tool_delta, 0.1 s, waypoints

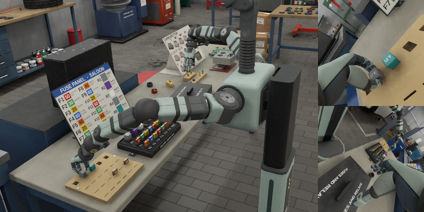R 145 723 1949, 0 100 0, -39 0 -92, 81, tips 13 -10 103, 18 89 104, 3 90 105, -11 90 102. L -386 897 1216, 0 100 0, 87 0 -50, 27, tips 13 -19 105, 20 -58 106, 5 -59 105, -8 -34 55. Base. Camera 920, -3 44 90, 100 6 0

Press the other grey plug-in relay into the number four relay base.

R500500500500500500500 L500500492500500500483t500488497i500507498m500505498r500500500 B500500500
